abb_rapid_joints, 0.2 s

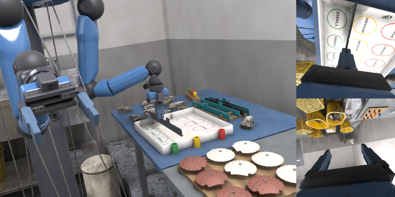R joints 32 -6 142 1 -72 0, 459 -452 347, 77 -47 -43, 52 85 0, 94. L joints 19 -18 126 1 -107 -62, 306 289 86, 2 -2 -100, 69 72 0, 3. Torso joints 718. Base. Camera 800 -798 501, -43 86 -26, 90 41 -13
T_ROB_R: MoveAbsJ [32.3,-5.9,142.4,0.7,-71.7,-0.4], vmax, fine, tool0;
T_ROB_R: g_MoveTo 94.0;
T_ROB_L: MoveAbsJ [19.0,-18.2,126.3,1.2,-107.4,-62.1], vmax, fine, tool0;
T_ROB_L: g_MoveTo 3.1;
Set_torso [717.7];
Set_base [0.0,0.0,0.0];

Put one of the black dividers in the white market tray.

T_ROB_R: MoveAbsJ [32.3,-5.9,142.4,0.7,-71.8,-0.4], vmax, fine, tool0;
T_ROB_L: MoveAbsJ [19.1,-18.3,125.6,1.2,-106.6,-62.3], vmax, fine, tool0;
T_ROB_L: g_MoveTo 0.3;
Set_base [0.1,0.0,0.0];
